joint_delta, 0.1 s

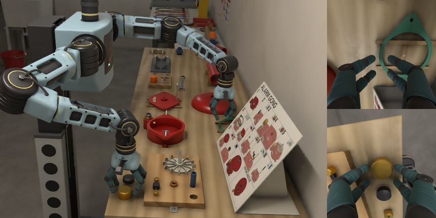R joints 90 120 -121 137 66 -69 -151, 226 -407 22, 0 0 -100, -99 13 0, 53, tips 19 -34 131, 19 35 131, -19 34 131, -19 -34 131. L joints 91 8 -113 55 -76 72 45, 575 63 63, 0 0 -100, 100 1 0, 24, tips 19 20 131, 19 -20 131, -19 -20 131, -19 20 131. Torso joints 769. Base. Camera 335 -1371 733, 0 91 -41, 100 2 4

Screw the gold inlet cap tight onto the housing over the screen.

R499501500500499501499495t500506501i500494501m500494500r500506500 L500500500500500500500501t500500500i500500500m500500500r500499500 B500500500
